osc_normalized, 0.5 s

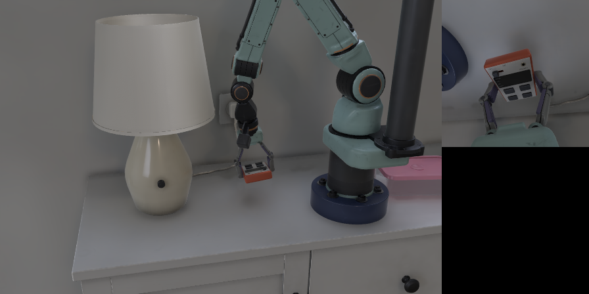R 197 -85 73, -17 -5 -98, 98 -10 -17, 61. Camera 453 848 522, -17 -91 -38, -98 19 -2

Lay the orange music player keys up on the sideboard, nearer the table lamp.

[0.427, 0.577, -0.187, -0.274, -0.199, 0.136, -0.05]
